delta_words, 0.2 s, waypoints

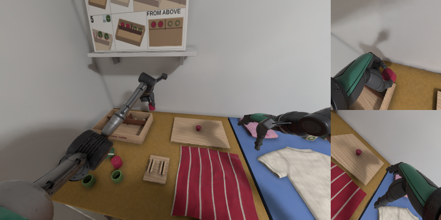R 331 363 313, -3 99 11, -2 -11 99, 96, tips 15 -12 123, 21 106 124, 4 106 125, -13 107 122, -28 104 102. L -103 368 589, 15 98 9, 56 -1 -83, 21, tips 15 -20 124, 15 -70 125, 6 -44 65, -10 -40 58, -21 -39 52. Base. Head 14 26. Camera 492, -2 58 81, 100 4 0

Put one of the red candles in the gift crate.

R right 0 tipaway 0t500500500i500500500r500500500l500500500 L left 98 up 1 away 2 ccw 4 close 15t501487498i502512497m500499498r499498499l500498499 B500500500
